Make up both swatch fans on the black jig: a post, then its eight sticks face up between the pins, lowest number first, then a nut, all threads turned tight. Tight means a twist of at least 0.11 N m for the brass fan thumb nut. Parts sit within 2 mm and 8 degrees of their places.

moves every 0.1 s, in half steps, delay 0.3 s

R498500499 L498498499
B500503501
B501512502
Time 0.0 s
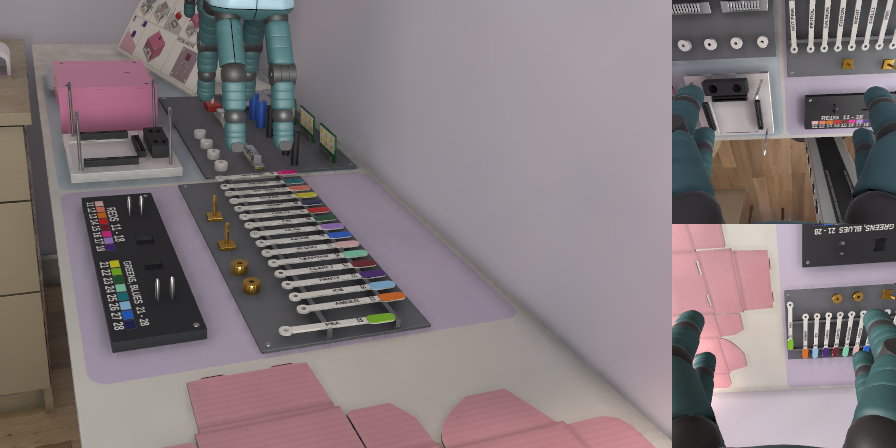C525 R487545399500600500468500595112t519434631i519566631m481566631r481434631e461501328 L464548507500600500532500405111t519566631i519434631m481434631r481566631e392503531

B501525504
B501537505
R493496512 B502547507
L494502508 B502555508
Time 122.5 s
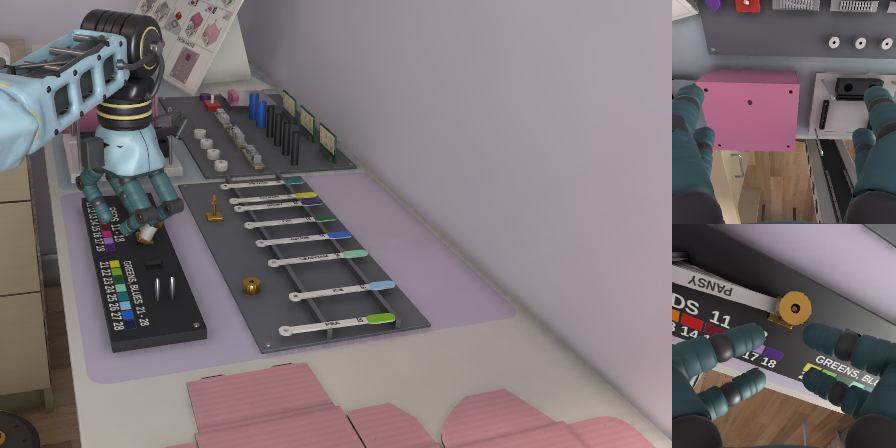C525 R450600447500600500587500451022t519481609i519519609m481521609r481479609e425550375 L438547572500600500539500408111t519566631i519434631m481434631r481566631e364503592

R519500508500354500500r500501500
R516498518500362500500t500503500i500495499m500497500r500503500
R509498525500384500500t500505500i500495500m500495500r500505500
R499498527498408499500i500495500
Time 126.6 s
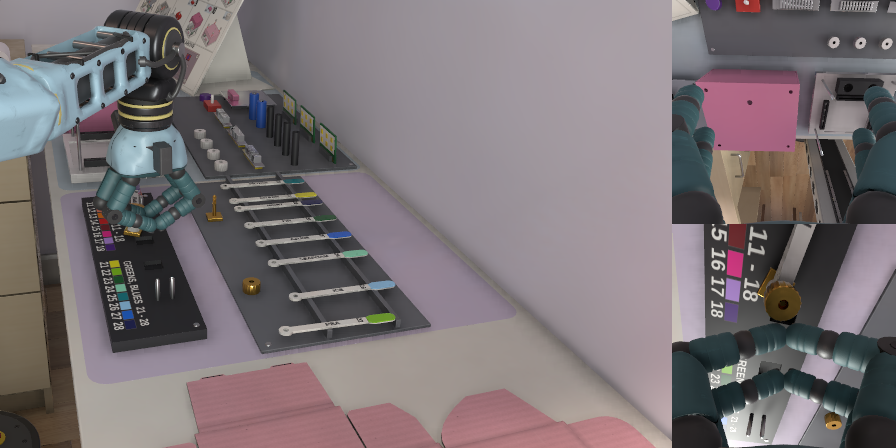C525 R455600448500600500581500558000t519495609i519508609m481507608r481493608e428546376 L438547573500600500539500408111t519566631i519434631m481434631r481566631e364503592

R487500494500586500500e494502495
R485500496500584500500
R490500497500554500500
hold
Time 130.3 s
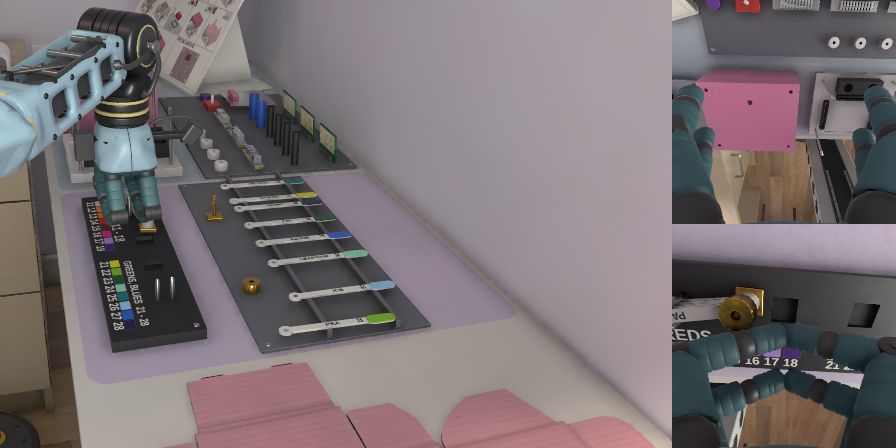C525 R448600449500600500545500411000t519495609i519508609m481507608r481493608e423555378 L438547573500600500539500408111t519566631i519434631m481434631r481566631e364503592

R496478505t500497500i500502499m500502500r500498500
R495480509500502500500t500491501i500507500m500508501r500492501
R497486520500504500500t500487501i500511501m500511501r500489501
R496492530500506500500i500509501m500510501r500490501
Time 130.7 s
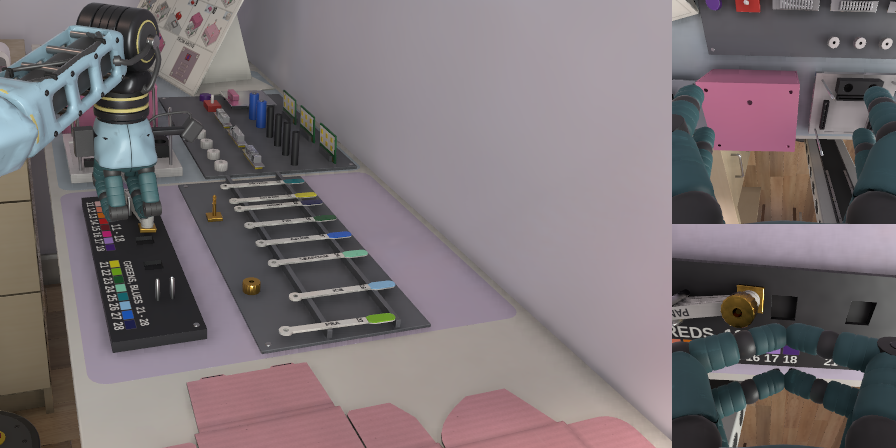C525 R448598449500600500545500411000t519494609i519508609m481507608r481493608e423554378 L438547573500600500539500408111t519566631i519434631m481434631r481566631e364503592

R497496536500506500500m500506500
R496500535500506500500
R496500525
R496500515t500501500i500499500
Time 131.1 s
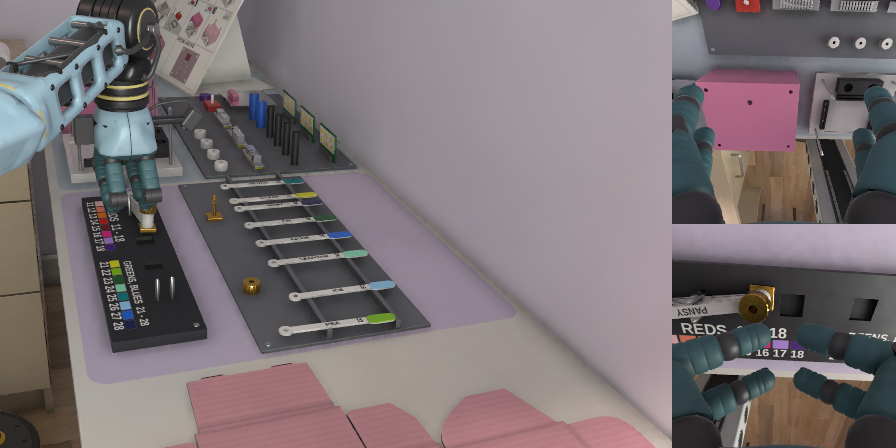C525 R448596453500600500543500410019t519482610i519517609m481517609r481483609e425557382 L438547573500600500539500408111t519566631i519434631m481434631r481566631e364503592

R497500508i500499500
hold
Rr500501500
hold
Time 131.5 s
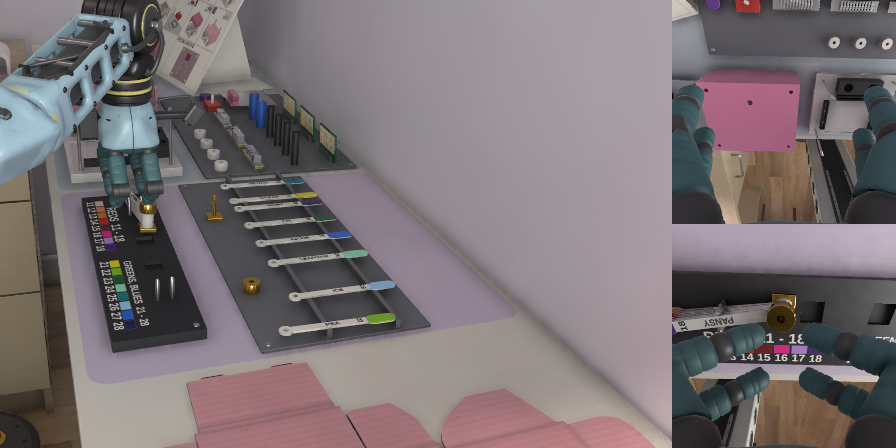C525 R447596457500600500541500409020t519482610i519518609m481518609r481481609e426559385 L438547573500600500539500408111t519566631i519434631m481434631r481566631e364503592

hold
hold
hold
R500500497
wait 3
R500502500492500504500e513500516
R502506501487500507500e524496524
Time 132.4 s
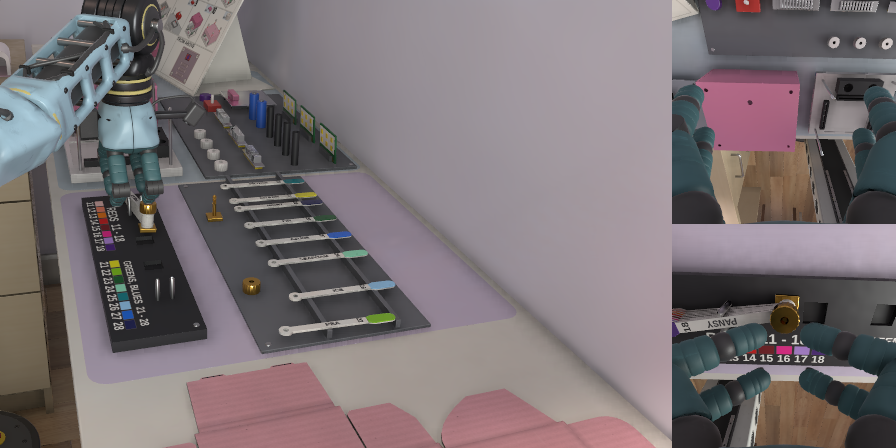C525 R447596457500600500541500409020t519482610i519518609m481518609r481482609e426559385 L438547573500600500539500408111t519566631i519434631m481434631r481566631e364503592

R502508501484500508500
R502510501e522490517
R500508500e518486506
R498506499t500505500i500495500m500495500r500505500e514484498
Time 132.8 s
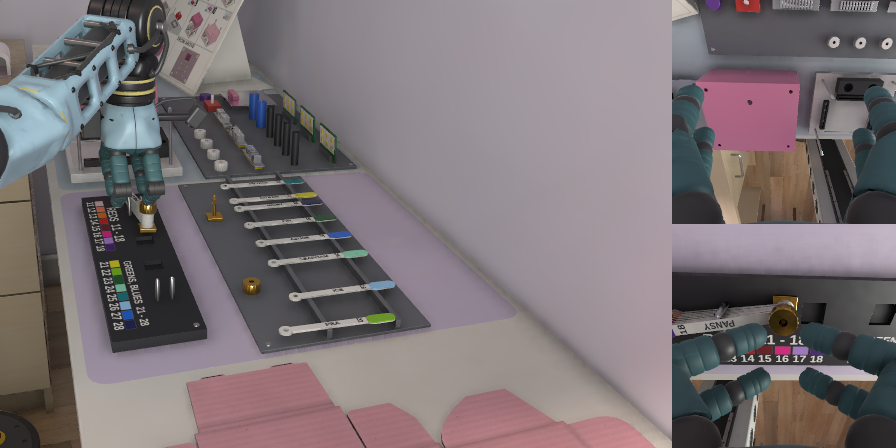C525 R448597457497600495541496409020t519482610i519518609m481518609r481482609e428558388 L438548573500600500539500408111t519566631i519434631m481434631r481566631e364503592

R497502498499502502500e510488497
R498500499t500506500i500495500m500495500r500505500
Rt500506500i500495500m500495500r500505500
R498500499500500500500t500500499i500500499m500495500r500505499
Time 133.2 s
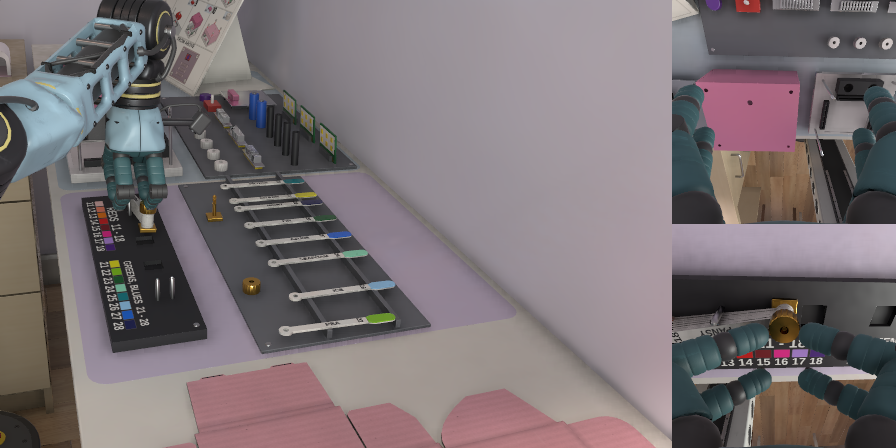C525 R448598457496600492541494409013t519486610i519515609m481516609r481485609e431556388 L437547573500600500539500408111t519566631i519434631m481434631r481566631e364503592

Rm500495500r500505499
Ri500501499m500495500r500505500
Rt500499500m500495500r500505500
R498500499m500497500r500502500
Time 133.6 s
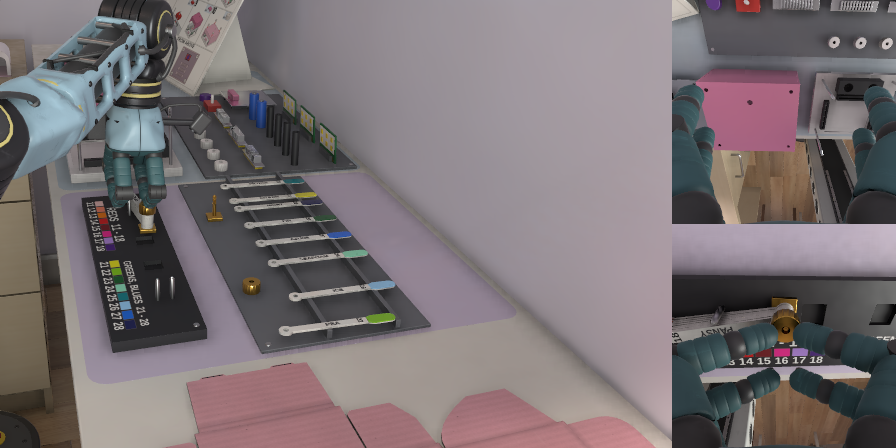C525 R448598457496600492541494409010t519488609i519513609m481510609r481491609e431556388 L437547573500600500539500408111t519566631i519434631m481434631r481566631e364503592

Rt500502499i500497499m500498498r500501498
Rt500504498i500494497m500496496r500504496
Rt500505497i500493496m500495495r500505495
Rt500503498i500495497m500496497r500504497
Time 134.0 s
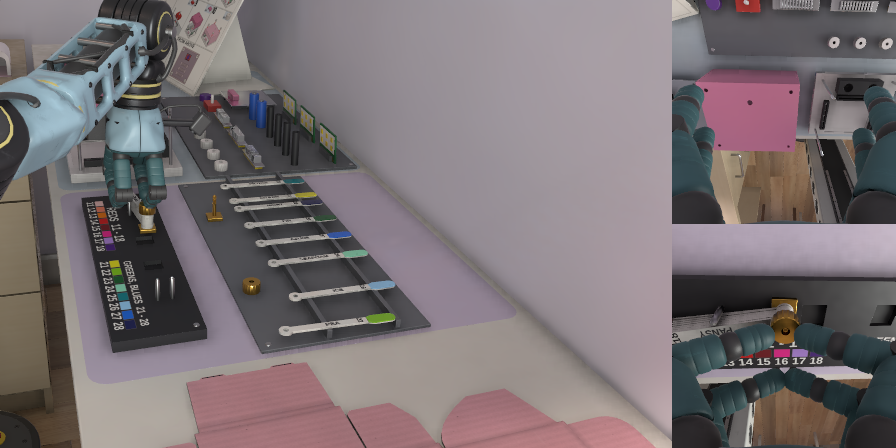C525 R448598457496600492541494409010t519488608i519513608m481507609r481493609e431556388 L438547573500600500539500408111t519566631i519434631m481434631r481566631e364503592

Ri500494497m500496497r500504497
Rt500504498
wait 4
R500498497501500498500
R499500494504500498500
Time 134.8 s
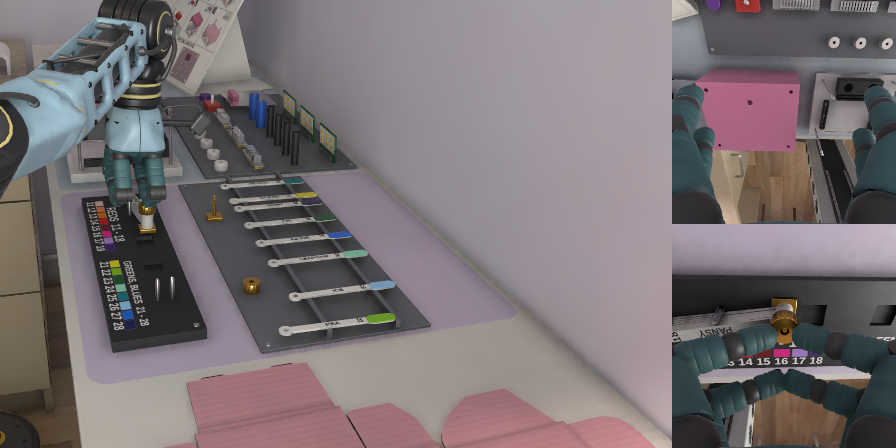C525 R448598457496600492541494409008t519488608i519513609m481506608r481494608e431556388 L438547573500600500539500408111t519566631i519434631m481434631r481566631e364503592

R499500492507500498500
R499500489507500498500
R499498489507500498500
R498498486507500498500i500493495m500495497r500505497
R500498484507500498500
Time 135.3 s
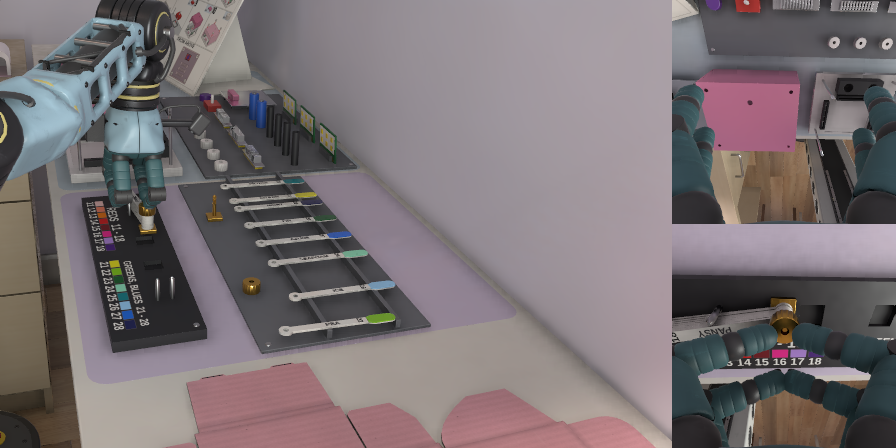C525 R448598456497600494541496409008t519488608i519513609m481506608r481494608e430555386 L438548573500600500539500408111t519566631i519434631m481434631r481566631e364503592

R498500483
R498500483
R498500483
R501498483
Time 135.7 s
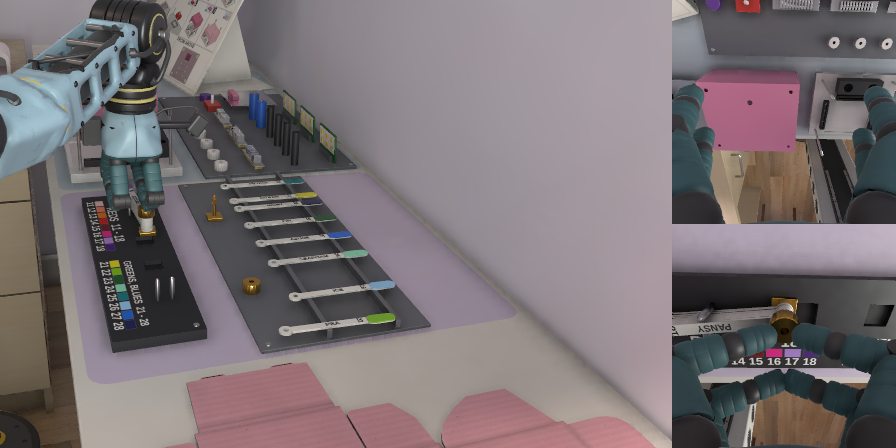C525 R448598454498600498541499409008t519488609i519513609m481506608r481494608e428553382 L438547573500600500539500408111t519566631i519434631m481434631r481566631e364503592

R500498484
R500500487
R499500489
R499500492
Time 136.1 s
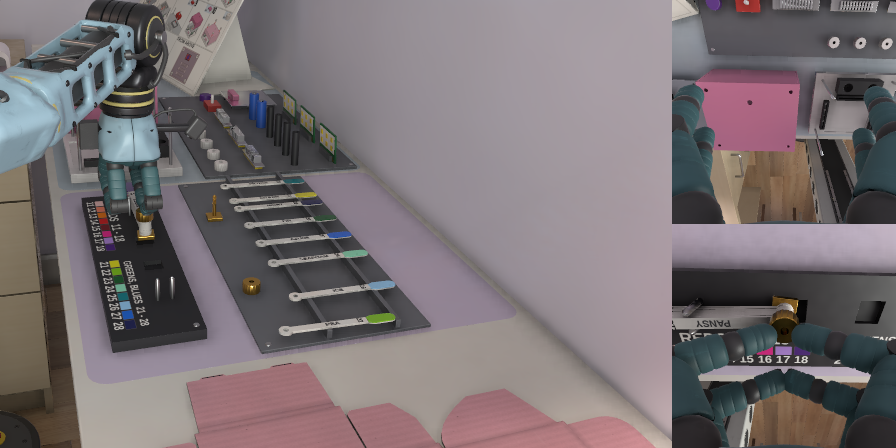C525 R448598451498600498541499409008t519488609i519513609m481506608r481494608e427552380 L438547573500600500539500408111t519566631i519434631m481434631r481566631e364503592

hold
hold
hold
R498498496500496500500
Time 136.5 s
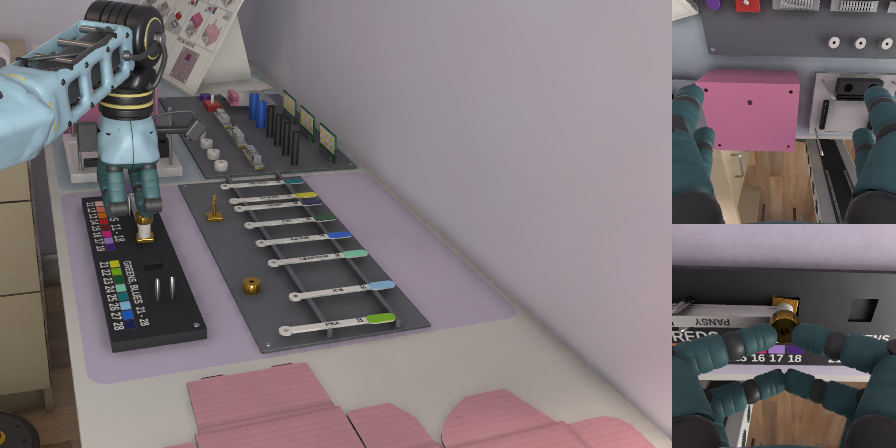C525 R448599450498600498541499409008t519488609i519513609m481506608r481494608e427551378 L438547573500600500539500408111t519566631i519434631m481434631r481566631e364503592

R498498496500492500500
R499498494500486500500
R501498496500480503500
R501498496500480503500
R500498497500482503500
